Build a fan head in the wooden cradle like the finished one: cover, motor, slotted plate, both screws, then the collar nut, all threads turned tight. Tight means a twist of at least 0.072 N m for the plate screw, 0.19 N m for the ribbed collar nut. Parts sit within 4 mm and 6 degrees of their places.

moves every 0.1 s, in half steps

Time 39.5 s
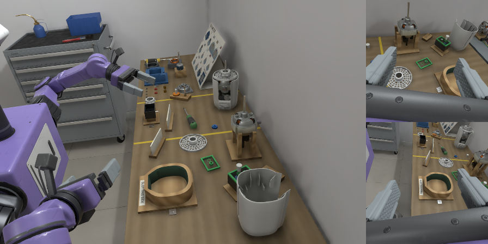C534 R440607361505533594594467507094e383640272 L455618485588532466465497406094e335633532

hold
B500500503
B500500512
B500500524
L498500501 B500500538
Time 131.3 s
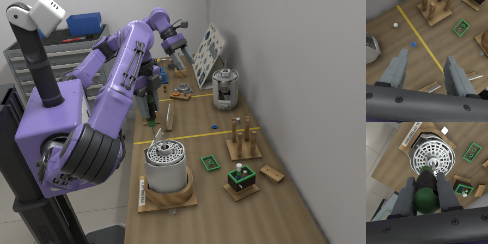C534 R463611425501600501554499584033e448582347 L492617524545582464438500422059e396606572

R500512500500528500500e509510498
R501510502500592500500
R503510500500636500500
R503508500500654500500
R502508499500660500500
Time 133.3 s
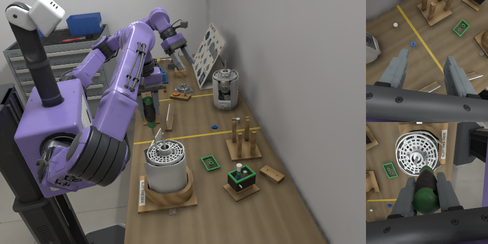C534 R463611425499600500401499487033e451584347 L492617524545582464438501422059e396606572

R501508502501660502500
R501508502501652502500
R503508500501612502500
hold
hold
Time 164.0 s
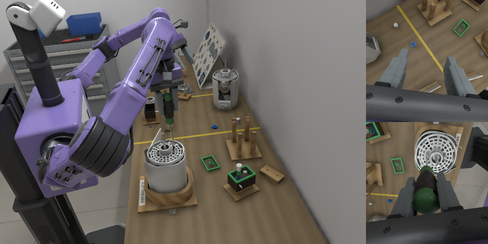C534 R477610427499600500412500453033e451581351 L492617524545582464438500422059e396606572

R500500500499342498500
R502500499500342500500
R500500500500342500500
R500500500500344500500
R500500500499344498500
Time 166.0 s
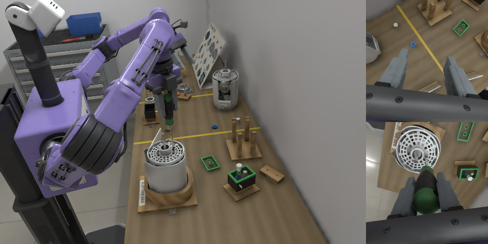C534 R477611426501600500586499551033e449579350 L492617524545582464438501422059e396606572

R503508500501658502500
R503508500501660502500
R502508499501660502500
R500508500501660502500
R500508500501660502500
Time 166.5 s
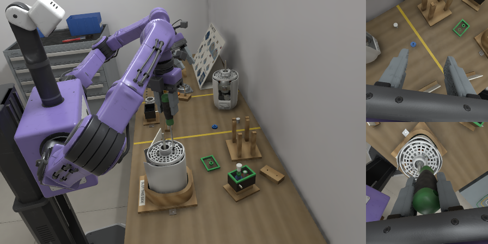C534 R477611426501600500584499446033e450580350 L492617524545582464438501422059e396606572

R500508500501660502500
R500508500501660502500
R500508500501660502500
R501508502501660502500
R501508502501660502500
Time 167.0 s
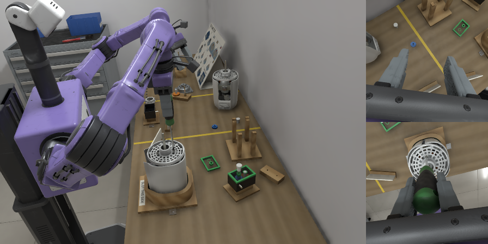C534 R477611426500600499489499401033e451580351 L492617524545582464438501422059e396606572

R501508502501660502500
R501508502501660502500e512516495
R503508500503660500500
R503508500503660500500
R503508500503660500500
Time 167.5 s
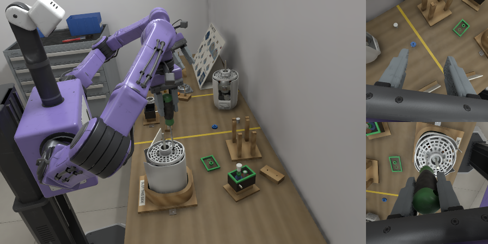C534 R477611426500600500406500466033e452582350 L492617524545582464438501422059e396606572

R501508502503660500500
R501508502501660502500
R501508502501652502500
R503508500501612502500
R503508500503564500500
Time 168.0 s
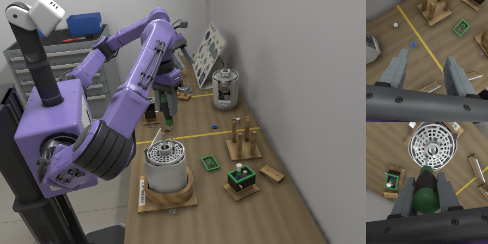C534 R477611427500600500424500564033e453583350 L492617524545582464438501422059e396606572

hold
hold
hold
hold
R501502502
R501496502500492500500
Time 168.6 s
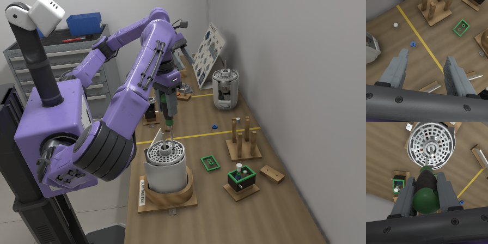C534 R477611426500600501431499572033e453583350 L492617524545582464438501422059e396606572

R503494500500452500500
R500494500500404500500
R500496500502366499500
R499498498502348499500
R499500498499344498500
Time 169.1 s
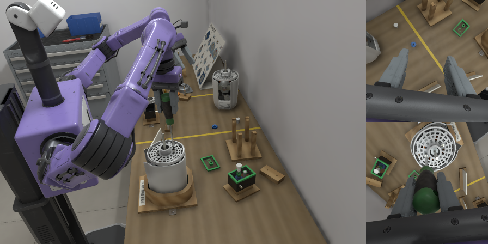C534 R477611427499600501402499518033e452582350 L492617524545582464438500422059e396606572

R500500500499342498500
R500498500499342498500
R500498500499342498500
R500498500500342500500
R500500500500342500500
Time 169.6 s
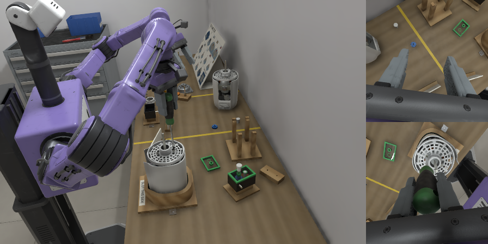C534 R477610426500600500440500420033e451580351 L492617524545582464438500422059e396606572

R500500500500342500500
R500500500499342498500
R500500500499342498500
R500498500499342498500
R500498500500342500500
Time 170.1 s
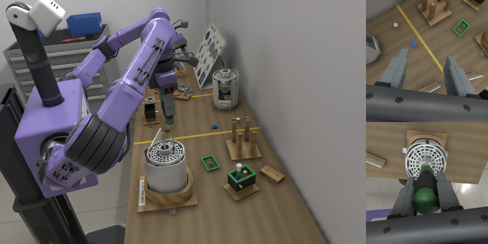C534 R477611426500600499545499411033e450579351 L492617524545582464438500422059e396606572

R500498500500342500500
R500500500500342500500
R500500500500342500500
R500500500500342500500
R500500500499342498500
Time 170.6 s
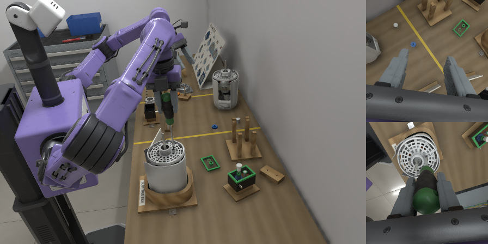C534 R477611426501600500600499490033e449579351 L492617524545582464438500422059e396606572

R500500500499342498500
R500500500499350498500
R500506500500392500500
R500512500500448500500
R500514500500528500500
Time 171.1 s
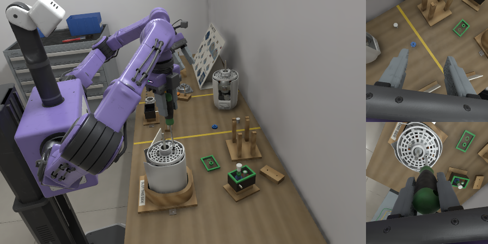C534 R477611426501600501561499579033e449579350 L492617524545582464438501422059e396606572

R500510500500592500500e509510498
R503510500500636500500
R503510500501654502500
R503510500501660502500
R502510499501660502500
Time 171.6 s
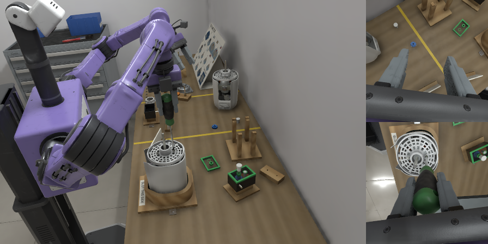C534 R477611427501600500598499520033e450580350 L492617524545582464438501422059e396606572

R502510499501660502500
R502510499501660502500
R500510500501660502500
R500510500501660502500
R501510502501660502500
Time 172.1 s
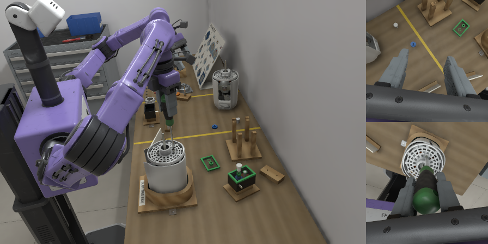C534 R477611426501600499553499415033e450580350 L492617524545582464438501422059e396606572

R501510502501660502500
R501510502501660502500
R501510502501660502500
R503510500501660502500e512516495
R503510500501662502500
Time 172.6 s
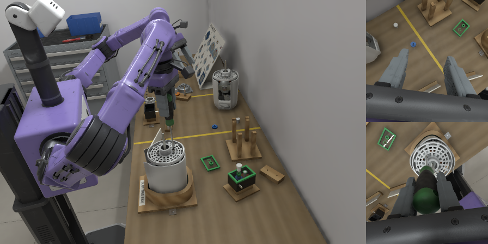C534 R477611426500600499457499410033e451580351 L492617524545582464438501422059e396606572

R503510500501662502500
R503510500501662502500
R503510500503660500500
R501510502503660500500
R501510502503660500500
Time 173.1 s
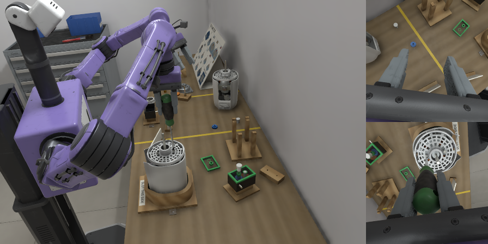C534 R477611426500600500400500510033e452582350 L492617524545582464438501422059e396606572

R503510500501652502500
R503510500501610502500
R503510500501562502500
hold
hold
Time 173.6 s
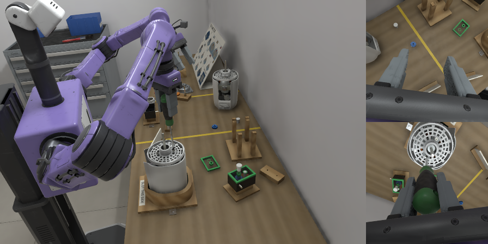C534 R477611426500600501430499571033e453583350 L492617524545582464438501422059e396606572

hold
hold
R503502500
R503496500500494500500
R503494500500452500500
R500494500500404500500
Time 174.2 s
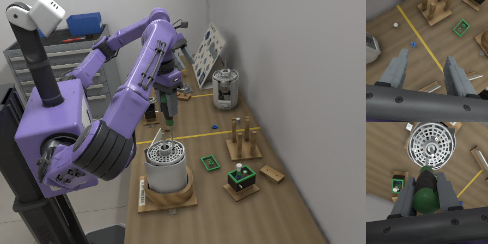C534 R477611426499600501427499568033e453583350 L492617524545582464438500422059e396606572

R500496500500364497500
R497498500500348497500
R500500500499344498500
R500500500499344498500
R500500500500342500500
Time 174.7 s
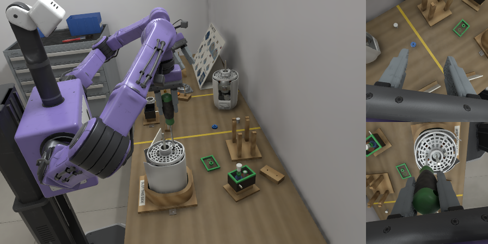C534 R477611426500600500401500485033e451581350 L492617524545582464438501422059e396606572

R500498500500342500500
R500498500500342500500
R500498500499342498500
R500500500499342498500
R500500500499342498500
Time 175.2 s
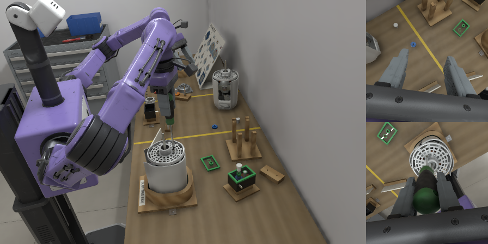C534 R477611426500600499481499402033e450580351 L492617524545582464438500422059e396606572

R500500500499342498500
R500500500500342500500
R500500500500342500500
R500500500500342500500
R500498500500342500500
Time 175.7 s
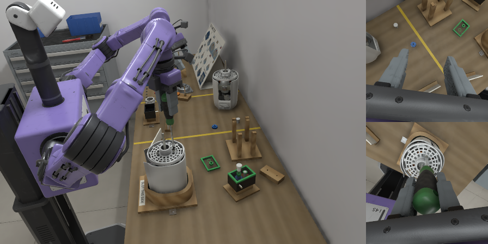C534 R477611427501600499579499439033e450579351 L492617524545582464438500422059e396606572

R500498500499342498500
R500498500499342498500
R500500500499342498500
R500500500500342500500
R499502498498350501500
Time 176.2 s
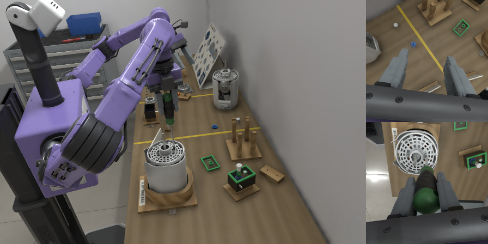C534 R477611427502600500590499544033e449579350 L492617524545582464438500422059e396606572

R499506498500392500500
R499512498500448500500
R500512500500528500500
R501512502500592500500e508508501
R501510502500636500500e510508502
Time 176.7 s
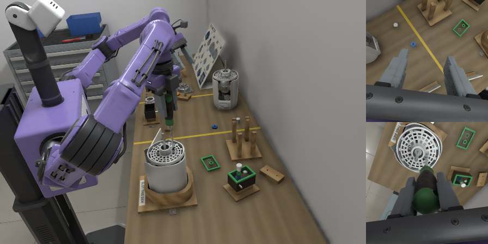C534 R477611426501600501568499573033e449579350 L492617524545582464438501422059e396606572

R503510500500654500500
R503510500501660502500
R502510499501660502500
R502510499501660502500
R502510499501660502500
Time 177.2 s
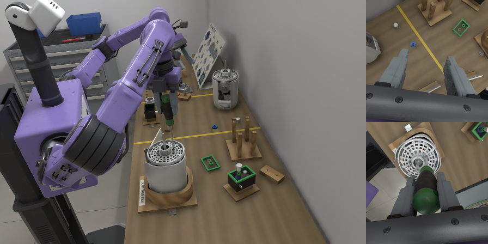C534 R477611426501600500597499476033e450580350 L492617524545582464438501422059e396606572

R503510500501660502500
R503510500501660502500
R501510502501660502500
R501510502501660502500
R501510502501662502500
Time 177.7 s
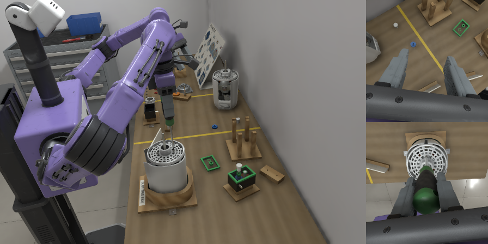C534 R477611426500600499522499403033e450580351 L492617524545582464438501422059e396606572

R501510502501662502500
R503510500501660502500
R503510500501660502500e512516495
R503510500501660502500
R503510500501660502500
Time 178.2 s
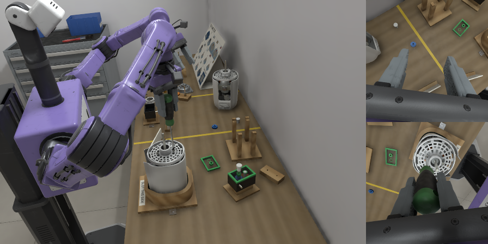C534 R477611426500600500416499446033e451581350 L492617524545582464438501422059e396606572

R501510502503660500500
R500510500503660500500
R501510502503660500500
R503510500501652502500
R503510500501612502500
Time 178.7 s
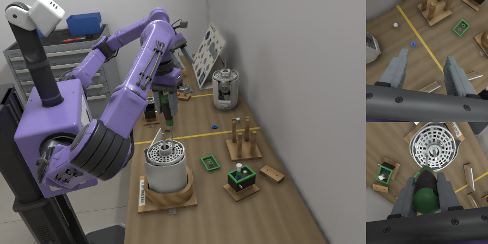C534 R476612426500600501414500550033e452582350 L492617524545582464438501422059e396606572

R503510500501564502500
hold
hold
hold
hold
R503502500
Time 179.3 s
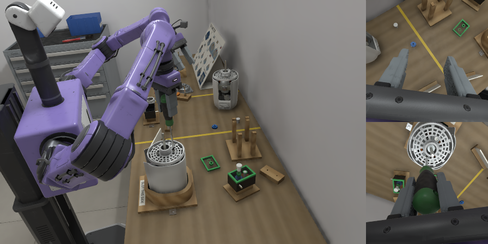C534 R476612426500600501431500572033e452583350 L492617524545582464438501422059e396606572

R503496500500494500500
R503494500500452500500
R500494500500404500500
R500496500500364497500
R498498501500348497500
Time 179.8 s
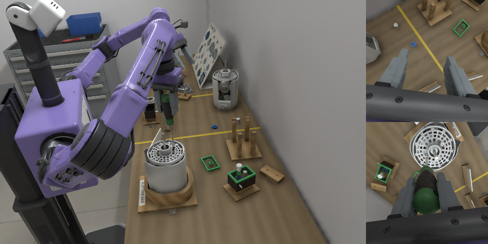C534 R477611426499600501408499539033e452582350 L492617524545582464438500422059e396606572

R500500500499344498500
R500500500499342498500
R500500500497342500500
R500500500499342498500
R500500500500342500500
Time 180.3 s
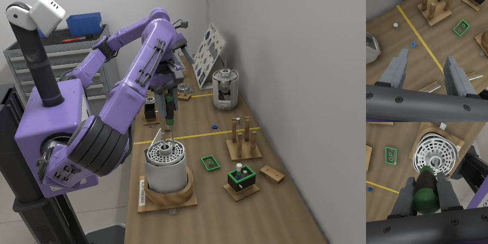C534 R477611427500600500432500427033e451580351 L492617524545582464438500422059e396606572

R500500500500342500500
R500498500500342500500
R500498500499342498500
R500498500499342498500
R500500500499342498500
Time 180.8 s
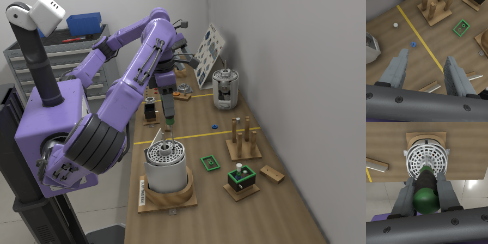C534 R477611427501600499535499406033e450579351 L492617524545582464438500422059e396606572

R500500500500342500500
R500500500500342500500
R500500500500342500500
R500500500499342498500
R500500500499342498500
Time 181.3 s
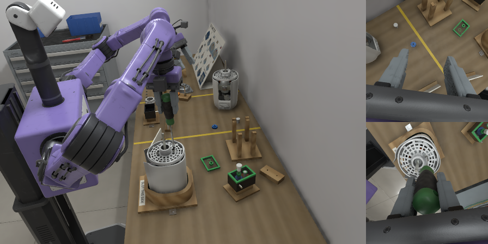C534 R477611427501600500598499479033e449579351 L492617524545582464438500422059e396606572

R500500500499342498500
R500500500500342500500
R500500500500350500500
R500506500500392500500
R500512500500448500500
